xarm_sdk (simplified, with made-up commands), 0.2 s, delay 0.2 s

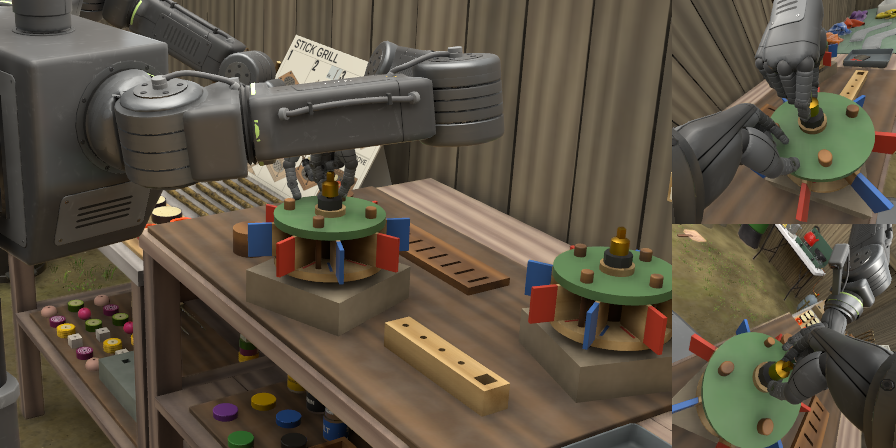R 464 -43 187, 0 -2 -100, -11 99 -2, 15, tips 14 21 104, 13 59 105, 5 38 54, -8 36 48, -19 35 44. L 475 18 158, -28 -31 -91, -75 67 0, 13, tips 12 -21 105, 12 -56 105, 5 -37 63, -8 -34 56, -18 -33 50. Base. Camera -557 -1137 705, 64 68 -36, 74 -68 3
right.set_servo_cartesian([463.5, -43.4, 187.2, -178.9, -0.1, -173.6])
right.set_gripper_position(161)
right.move_thumb(13.9, 20.7, 103.7)
right.move_index(12.6, 59.5, 105.2)
right.move_middle(5.1, 37.5, 54.0)
right.move_ring(-8.3, 35.6, 48.3)
right.move_little(-18.6, 35.2, 43.6)
left.set_servo_cartesian([474.8, 18.5, 157.8, 180.0, -24.8, -131.8])
left.set_gripper_position(134)
left.move_thumb(12.2, -21.2, 104.6)
left.move_index(12.4, -56.3, 105.2)
left.move_middle(5.2, -36.9, 62.6)
left.move_ring(-8.1, -33.7, 55.7)
left.move_little(-18.1, -32.9, 50.5)
base.move(0.0, 0.0, 0.0)

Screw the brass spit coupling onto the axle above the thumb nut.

right.set_servo_cartesian([463.2, -41.3, 187.6, -180.0, -0.5, -136.2])
right.set_gripper_position(146)
right.move_thumb(13.9, 20.5, 103.7)
right.move_index(12.6, 56.4, 104.2)
right.move_middle(5.1, 37.5, 54.1)
right.move_ring(-8.5, 34.9, 47.9)
right.move_little(-18.4, 35.1, 43.7)
left.set_servo_cartesian([474.8, 19.4, 154.7, 180.0, -24.9, -131.9])
left.set_gripper_position(120)
left.move_thumb(11.3, -23.3, 104.6)
left.move_index(12.8, -56.7, 105.4)
left.move_middle(5.1, -36.8, 62.2)
left.move_ring(-8.2, -34.1, 55.8)
left.move_little(-17.9, -32.5, 50.3)
base.move(0.0, -0.1, 0.0)
